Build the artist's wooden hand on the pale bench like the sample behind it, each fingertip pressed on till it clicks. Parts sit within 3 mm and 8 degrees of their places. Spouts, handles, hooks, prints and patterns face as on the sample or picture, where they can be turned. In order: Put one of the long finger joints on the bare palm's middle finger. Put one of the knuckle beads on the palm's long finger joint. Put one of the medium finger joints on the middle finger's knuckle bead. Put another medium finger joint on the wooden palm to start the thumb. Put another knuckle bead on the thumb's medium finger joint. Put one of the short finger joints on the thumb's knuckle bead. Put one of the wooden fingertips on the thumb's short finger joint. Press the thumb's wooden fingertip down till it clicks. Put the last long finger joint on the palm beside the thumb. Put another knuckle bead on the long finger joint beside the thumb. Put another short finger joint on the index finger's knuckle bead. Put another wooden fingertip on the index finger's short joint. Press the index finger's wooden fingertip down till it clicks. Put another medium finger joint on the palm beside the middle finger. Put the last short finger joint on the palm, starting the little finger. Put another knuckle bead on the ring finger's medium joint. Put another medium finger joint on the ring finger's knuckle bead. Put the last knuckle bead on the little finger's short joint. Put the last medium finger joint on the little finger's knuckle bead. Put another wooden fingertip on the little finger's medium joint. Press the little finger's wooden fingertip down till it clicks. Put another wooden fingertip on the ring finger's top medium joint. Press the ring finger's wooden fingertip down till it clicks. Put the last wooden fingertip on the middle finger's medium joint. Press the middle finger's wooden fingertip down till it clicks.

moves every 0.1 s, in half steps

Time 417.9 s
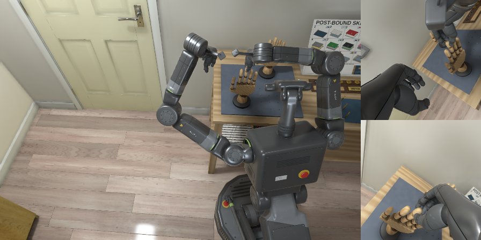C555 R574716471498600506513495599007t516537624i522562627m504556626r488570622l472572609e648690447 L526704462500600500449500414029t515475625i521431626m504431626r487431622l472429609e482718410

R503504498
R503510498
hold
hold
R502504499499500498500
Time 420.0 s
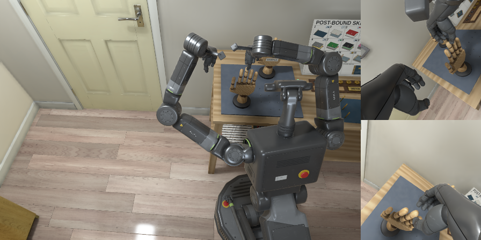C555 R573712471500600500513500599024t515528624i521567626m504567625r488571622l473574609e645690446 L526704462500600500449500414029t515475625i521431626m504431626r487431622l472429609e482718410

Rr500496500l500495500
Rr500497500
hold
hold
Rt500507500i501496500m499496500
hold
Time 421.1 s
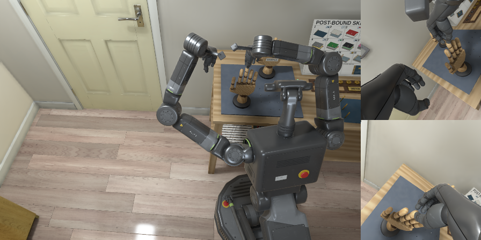C555 R573712471500600500513500599004t516540624i522559626m503559626r488567622l473569609e645690446 L526704462500600500449500414029t515475625i521431626m504431626r487431622l472429609e482718410

Ri499494498m501494498
Ri499495498m501495498
Ri500497499
hold
hold
R503500501
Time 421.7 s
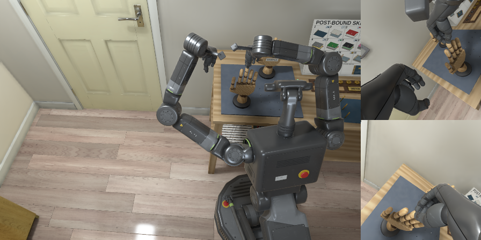C555 R573712471500600500513500599000t516541625i521553624m505553623r488567622l473569609e645690446 L526704462500600500449500414029t515475625i521431626m504431626r487431622l472429609e482718410

R503502501
R503506501
R503508498
R502512496
R502518496t500501499m499500501
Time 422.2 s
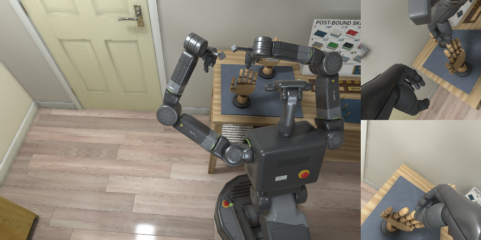C555 R573714472500600500513500599000t516540625i521553624m505551622r488567622l473569609e646690446 L527704462500600500449500414029t515475625i521431626m504431626r487431622l472429609e482718410

R501526497t499499499i500498500
R502528499t498498499i499496499
R502524499t498500499
Rt498503499i499495499m500504503
Rt498505498i499497499m500506503
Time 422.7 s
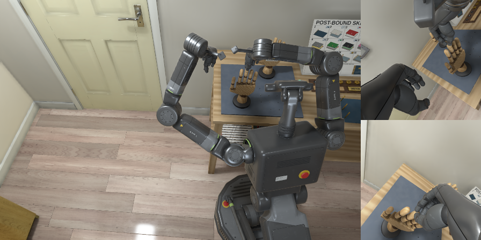C555 R573715472499600501513500599000t516538624i521553625m504549621r488567622l473569609e647691447 L526704462500600500449500414029t515475625i521431626m504431626r487431622l472429609e482718410

hold
R501518497t498504499i499498499m500503502
R501504497t499501500i500499500m500500501
R503486498t500499500i500499500r500501500l500501500
R511472498t500498500i500501500m500501500r500502500l500502500
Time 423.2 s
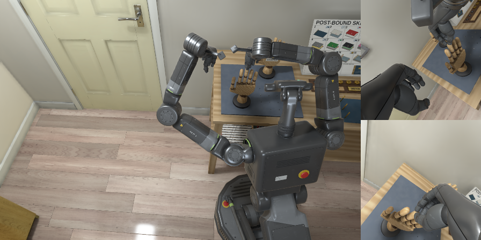C555 R573714472500600499513501599000t516538623i521553625m504549622r488568622l472569609e646691447 L526704462500600500449500414029t515475625i521431626m504431626r487431622l472429609e482718410

R526460495502500499500t500497500i500502500m500502500r500503500l500503500
R554460491t500492500i500509500m500510501r500506500l500506500
R582466490t499487501i500514501m500517503r500511500l500511500
R598470494t499483501i500518501m500521503r500515500l500514500
R606470494t499481501i500518500m500520502r500517500l501513500e588496493
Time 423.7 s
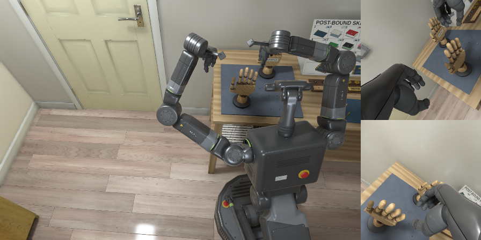C555 R591705471500600500513500599033t515522624i521571626m504570625r488583622l472584610e658688446 L527704462500600500449500414029t515475625i521431626m504431626r487431622l472429609e482718410

R603470493t500483500i500516499m500518500r500515500l501511498e585498488
R596470493t500490500m500511500r500508500l501505499e579498482
R574476493m500506500r500501500l499503499e560498483
R552484495i500502500r500497500l499500500e541498486
R525494498r500496500l500498501
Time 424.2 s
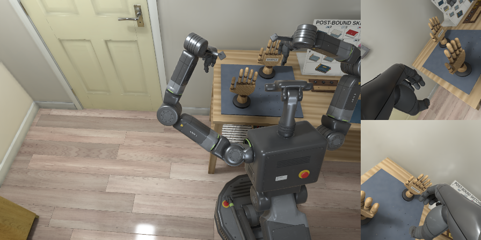C555 R610700469500600500512500599060t515509625i521584625m504584625r488591622l473590609e676687441 L527704462500600500449500414029t515475625i521431626m504431626r487431622l472429609e482718410

Rr500496500l499500500
Rr500496500
Rr500496500l500498500
Rl500497500
hold
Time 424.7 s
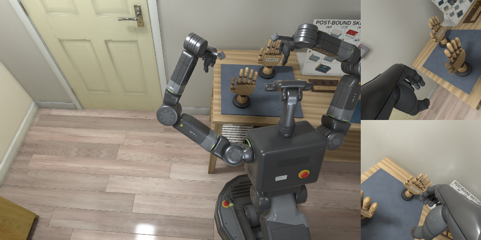C555 R610700469500600500513500599060t515509625i521584625m504584625r488586622l472587609e677687441 L526704462500600500449500414029t515475625i521431626m504431626r487431622l472429609e482718410

hold
hold
hold
hold
hold
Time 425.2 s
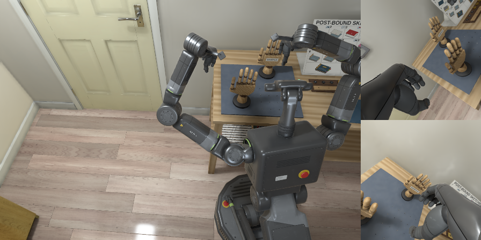C555 R610700470500600500513500599060t515509625i521584625m504584625r488585622l472587609e677687441 L526704462500600500449500414029t515475625i521431626m504431626r487431622l472429609e482718410

done
